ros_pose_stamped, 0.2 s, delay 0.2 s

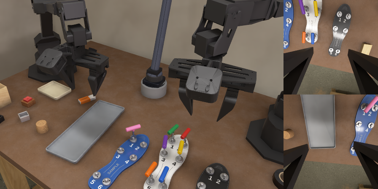R 349 -43 195, 0 -1 -100, -5 100 -1, 66. L 358 278 242, -1 2 -100, -10 99 2, 51. Camera 783 356 564, -74 -38 -56, -47 88 1
right_pose: {position: {x: 0.3492, y: -0.0434, z: 0.1946}, orientation: {x: 0.023, y: -1.000, z: 0.006, w: 0.001}}
right_gripper: {position: 0.0660}
left_pose: {position: {x: 0.3583, y: 0.2778, z: 0.2422}, orientation: {x: 0.052, y: -0.999, z: -0.009, w: 0.003}}
left_gripper: {position: 0.0507}

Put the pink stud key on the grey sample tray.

right_pose: {position: {x: 0.3181, y: -0.0195, z: 0.1678}, orientation: {x: 0.133, y: -0.983, z: -0.035, w: -0.120}}
right_gripper: {position: 0.0630}
left_pose: {position: {x: 0.3301, y: 0.2602, z: 0.2046}, orientation: {x: 0.092, y: -0.985, z: -0.044, w: -0.138}}
left_gripper: {position: 0.0357}
